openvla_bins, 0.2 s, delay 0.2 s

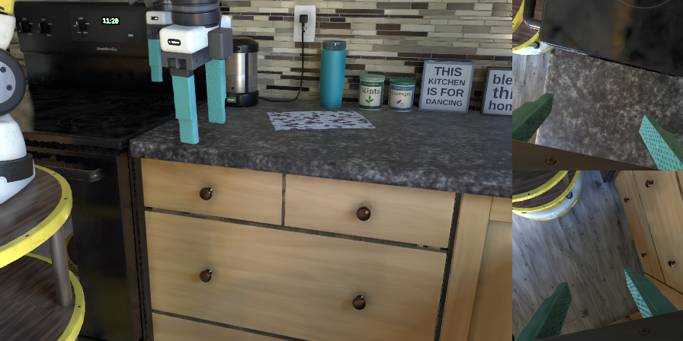R -76 -67 722, 2 89 46, 41 -43 81, 70. L -213 -238 1222, -1 94 33, 30 -31 90, 110. Camera 484, 1 -94 -33

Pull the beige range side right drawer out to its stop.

150 141 154 153 148 129 139 128 128 128 128 128 128 255
